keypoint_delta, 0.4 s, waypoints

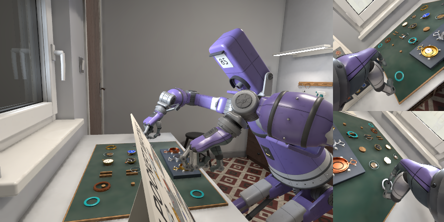R -63 286 930, 0 100 0, -77 0 -63, 7, tips 18 31 107, 18 61 108, 6 45 64, -10 42 56. L 107 253 512, 0 100 0, 100 0 4, 28, tips 16 -17 107, 16 -77 107, 7 -43 74, -10 -40 66. Base. Camera 1114, 0 15 99, 100 -3 0

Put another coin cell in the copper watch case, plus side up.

R572490428493499500510500502t500505497i501493497m500500500r500500500 L500500500495501500504501501t500500500i500500500m500500500r500500499 B500500500
